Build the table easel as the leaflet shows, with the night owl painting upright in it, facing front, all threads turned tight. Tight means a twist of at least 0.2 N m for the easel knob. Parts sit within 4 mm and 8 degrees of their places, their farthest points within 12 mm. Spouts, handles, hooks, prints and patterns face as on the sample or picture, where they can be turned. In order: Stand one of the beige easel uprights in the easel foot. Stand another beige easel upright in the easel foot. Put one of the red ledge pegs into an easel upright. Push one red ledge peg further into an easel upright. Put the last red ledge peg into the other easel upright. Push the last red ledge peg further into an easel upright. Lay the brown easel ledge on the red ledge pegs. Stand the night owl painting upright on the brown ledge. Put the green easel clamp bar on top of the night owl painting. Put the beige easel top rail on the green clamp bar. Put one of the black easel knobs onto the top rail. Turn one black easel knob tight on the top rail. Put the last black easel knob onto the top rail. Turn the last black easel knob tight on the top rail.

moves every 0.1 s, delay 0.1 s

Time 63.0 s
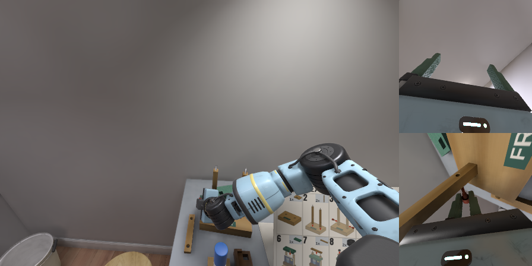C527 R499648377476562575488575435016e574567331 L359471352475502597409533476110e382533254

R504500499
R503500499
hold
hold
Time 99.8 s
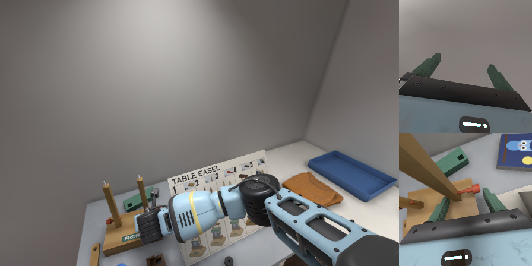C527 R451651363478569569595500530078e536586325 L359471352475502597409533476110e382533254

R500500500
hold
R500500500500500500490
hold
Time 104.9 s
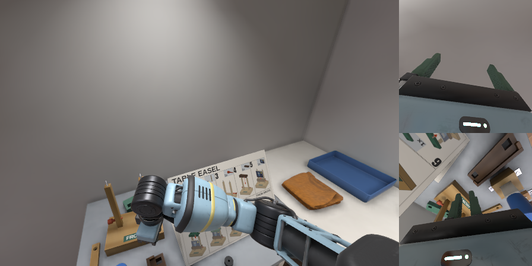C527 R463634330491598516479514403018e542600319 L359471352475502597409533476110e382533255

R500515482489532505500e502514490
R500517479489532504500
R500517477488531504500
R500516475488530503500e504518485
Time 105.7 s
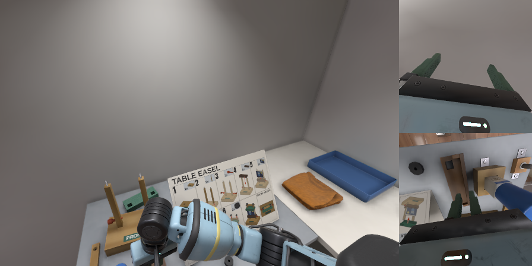C527 R463647312486599494413485452018e545614308 L359471352475502597409533476110e382533254

R500502498499502500500
hold
R500500500
hold
hold
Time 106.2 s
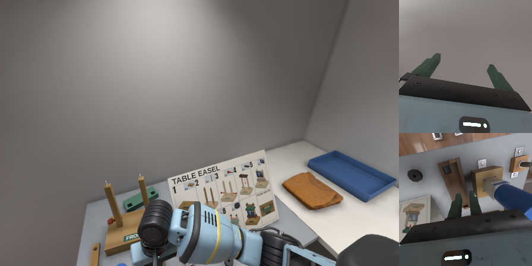C527 R463648311485599493412484456018e545615307 L359471352475502597409533476110e382533254

R500505499
R499512499
R499518499
R499520499
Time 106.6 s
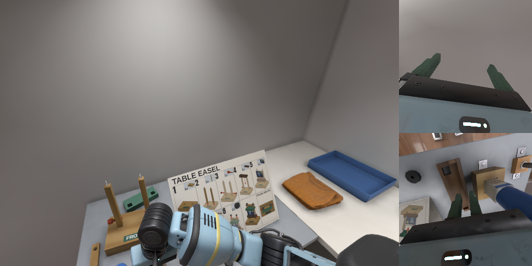C527 R463651311485599493412484456018e545616306 L359471352475502597409533476110e382533255

R499519499
R498516499
R498513499
R498509499
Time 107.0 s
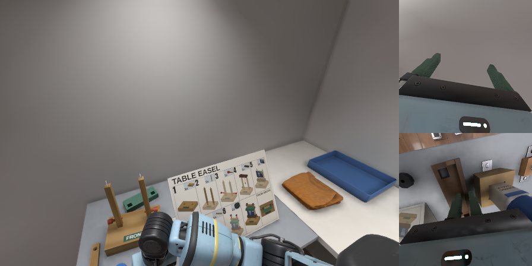C527 R462659310485599493412484456018e546618304 L359471352475502597409533476110e382533255

hold
hold
R500500500
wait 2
R500500500500500500482
hold
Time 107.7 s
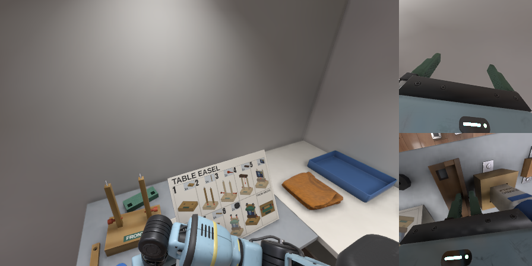C527 R462660310485599493412484456018e546618303 L359471352475502597409533476110e382533255

hold
hold
hold
hold
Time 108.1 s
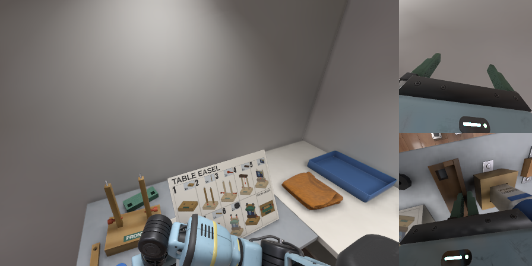C527 R462660310486599493412484456009e545618304 L359471352475502597409533476110e382533255

R500497500
R500491500
R500479501500499500500
R501467503500498500500
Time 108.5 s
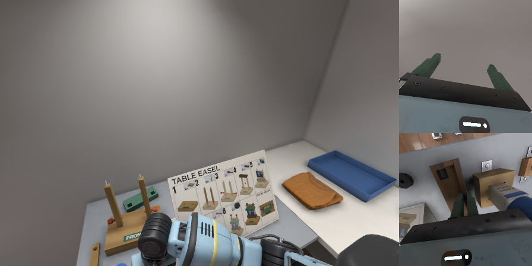C527 R462658310486599493412484456009e545618304 L359471352475502597409533476110e382533254

R504454508501494500500e498478522
R507447512502490499500e502462536
R510443517502487498500e505447545
R512442519502486498500e507437545
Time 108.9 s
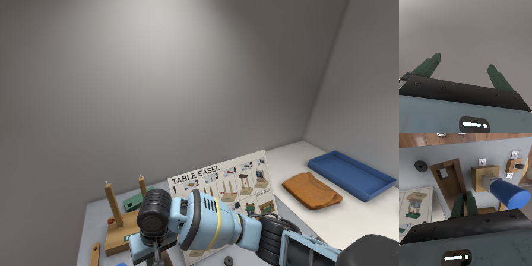C527 R464638314487599494417486446009e545609313 L359471352475502597409533476110e382533255

R512441521502485498500e509430539
R512441521502484498500e508431530
R511443520502485498500e507435522
R510448518501487498500e507442515
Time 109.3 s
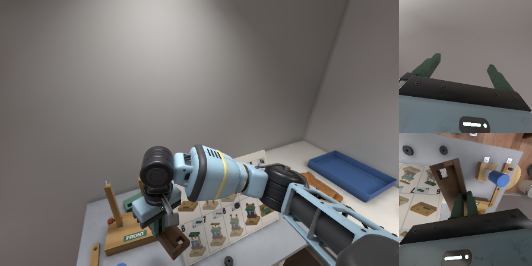C527 R469613323491599494431490429009e548581329 L359471352475502597409533476110e382533254

R508459515501490498500e504458508
R505474510501493499500e502478503
R503489504
R501495501
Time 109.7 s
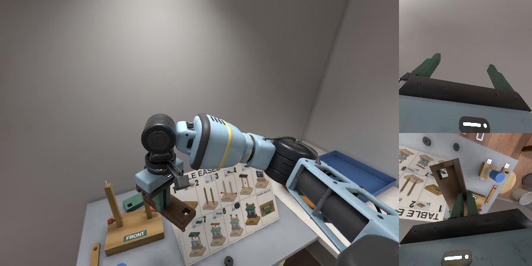C527 R472598328493600495441492420009e550563333 L359471352475502597409533476110e382533254

hold
hold
B500499501
B502497508
B505493521
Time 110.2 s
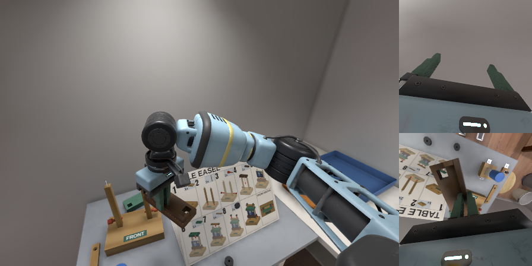C527 R472597328493600495441492420009e551562334 L359471352475502597409533476110e382533254

B508487537
B511482551
B514479561
B516477568
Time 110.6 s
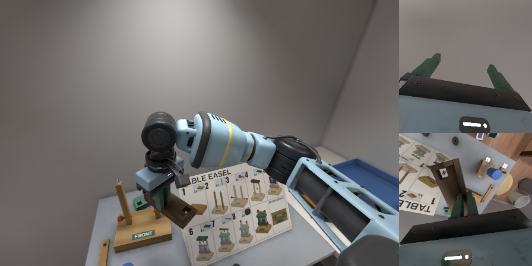C527 R472597328493600495441492420009e551562334 L359471352475502597409533476110e382533255

B517476572
B517476571
B516477568
R500500500 B514480560
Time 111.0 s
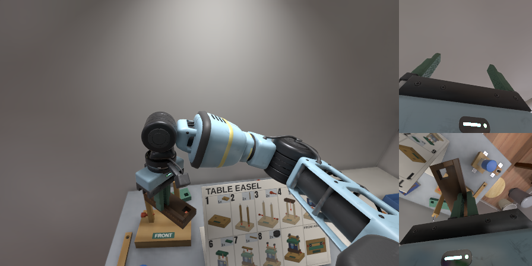C527 R472597328493600495441492420009e550562333 L359471352475502597409533476110e382533254

B511483550
B508487537
B505492523
hold
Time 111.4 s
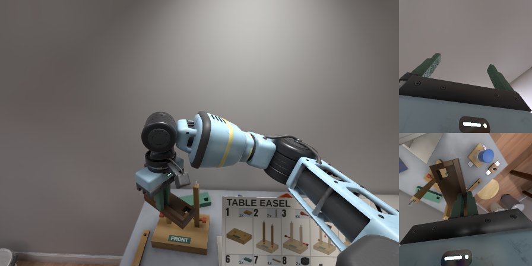C527 R472597328493600495441492420009e550562333 L359471352475502597409533476110e382533254

hold
hold
hold
hold
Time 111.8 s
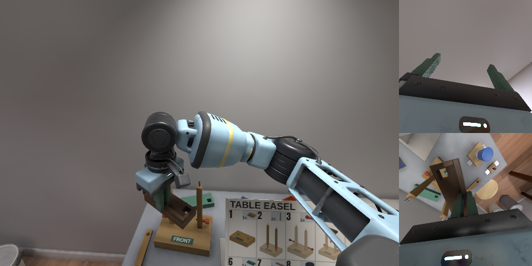C527 R472597328493600495441492420009e551562334 L359471352475502597409533476110e382533255

R502490503501497497500e496485501
R505478506502493493500e493469501
R511466514503486489500e493453499
R516464523503480489500e498447497
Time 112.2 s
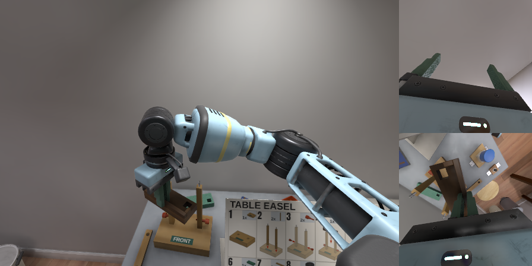C527 R473593329498600496444496417009e549556334 L359471352475502597409533476110e382533254

R518481532502477495500e512461497
R518504537501477502500e522489500
R513516530500482506500e523508502
R507517519500489507500e518512502
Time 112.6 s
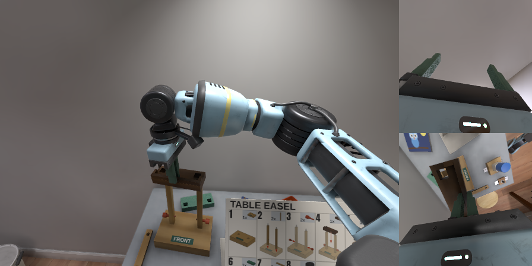C527 R480585342507600500473502404009e553542333 L359471352475502597409533476110e382533255

R502510508500495504500
R500502502
hold
hold
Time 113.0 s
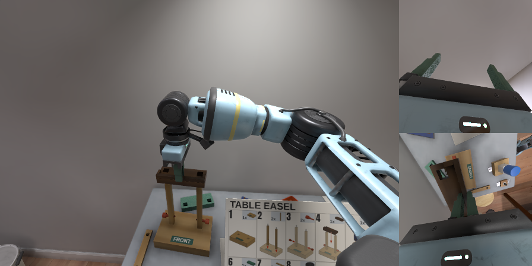C527 R482590347500600500483500401009e558545333 L359471352475502597409533476110e382533254

hold
hold
hold
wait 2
R500502501499500501500
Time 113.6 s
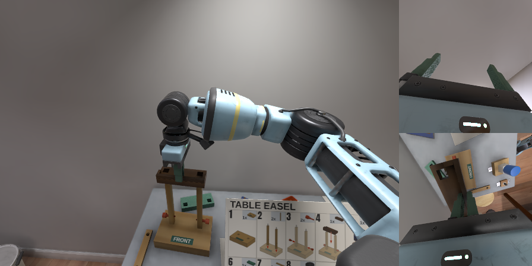C527 R482590347500600500483500401009e558545333 L359471352475502597409533476110e382533254

R500505502498500501500
R500509502497500501500
R500512501
R500511500
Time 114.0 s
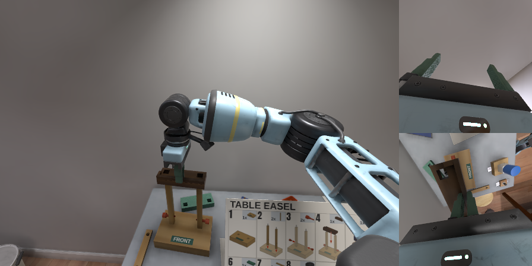C527 R482593348499600497483497401009e558547334 L359471352475502597409533476110e382533254

R501508500
R505505503
R509504506
R507503505
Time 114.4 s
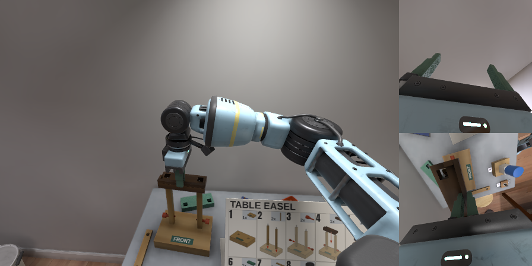C527 R483596348499600497483497401009e559549334 L359471352475502597409533476110e382533254

R502501501
R497501497
R494502495
R495503496
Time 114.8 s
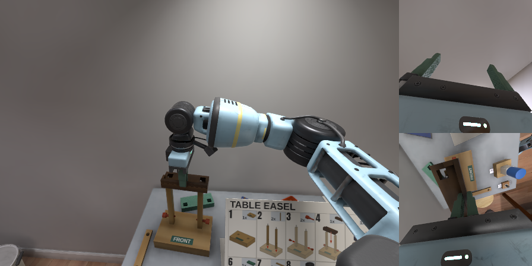C527 R484598349499600497483497401009e560550334 L359471352475502597409533476110e382533254

R498504499
R500505500
R500506500
hold
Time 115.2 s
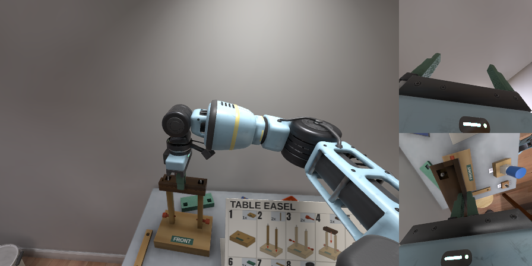C527 R483599348499600497483497401009e559550334 L359471352475502597409533476110e382533254

hold
hold
R500506500
R500514500
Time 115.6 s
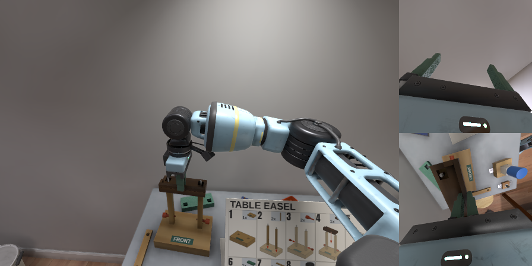C527 R483601348499600497483497401009e559551334 L359471352475502597409533476110e382533254

R500522500
R499526500
R499528500e500511500
R499528499e500510499
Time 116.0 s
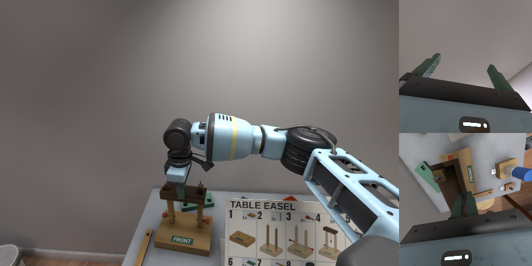C527 R483611348499600497483497401009e559555334 L359471352475502597409533476110e382533254

R499528499e499512499
R499529499e499514499
R500529500e499514499
R499528500e498513499
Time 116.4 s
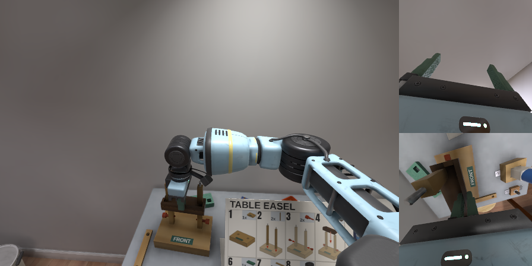C527 R482624348499600497483497401009e558561334 L359471352475502597409533476110e382533254

R499527500e498513498
R500528499e497514498
R499524500e498512498
R499520500e498509499
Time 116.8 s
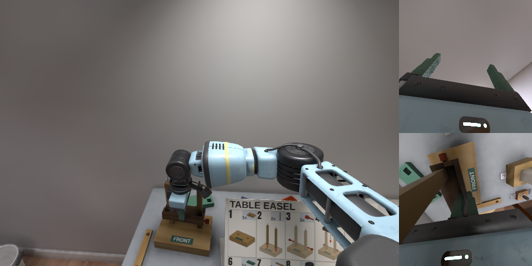C527 R482636348499600497483497401009e557567333 L359471352475502597409533476110e382533255

R500513500
R500506500
hold
hold
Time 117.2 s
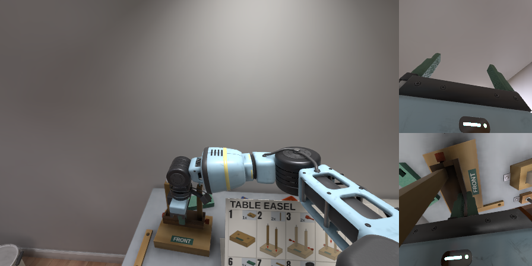C527 R482640348499600497483497401009e557570333 L359471352475502597409533476110e382533254

hold
hold
R500501500499500500514
hold
